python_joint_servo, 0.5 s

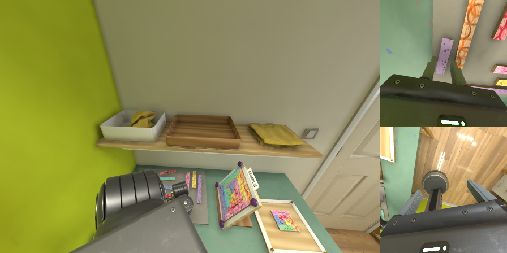R joints 120 41 -107 120 -82 21 167, 458 -279 454, 0 0 -100, 0 -100 0, 110. L joints -13 10 17 106 67 -105 60, 256 472 49, 1 0 -100, 62 78 0, 35. Torso joints 926. Base. Head 61 28. Camera 94 80 850, 43 77 -47, 87 -49 0
right.servo_j([2.094, 0.718, -1.870, 2.091, -1.425, 0.363, 2.911])
right.gripper.move(0.110)
left.servo_j([-0.224, 0.180, 0.297, 1.846, 1.167, -1.827, 1.056])
left.gripper.move(0.035)
torso.move(0.926)
base.move(0.000, 0.000, 0.000)
head.move(1.063, 0.488)

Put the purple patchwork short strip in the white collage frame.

right.servo_j([2.094, 0.718, -1.869, 2.093, -1.425, 0.364, 2.913])
left.servo_j([-0.177, 0.106, 0.374, 1.773, 1.176, -1.747, 0.945])
base.move(0.000, 0.000, 0.001)
head.move(1.061, 0.490)
